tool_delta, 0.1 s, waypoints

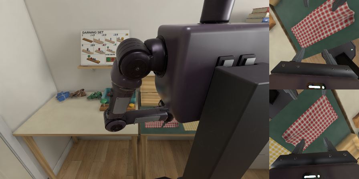R 232 610 748, -26 96 11, -77 -27 58, 66. L 148 608 635, -16 96 24, 80 27 -54, 65. Base. Camera 1482, -1 48 88, 100 2 0

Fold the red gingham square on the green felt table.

R501516510511506482500 L518505506492498482500 B500499500
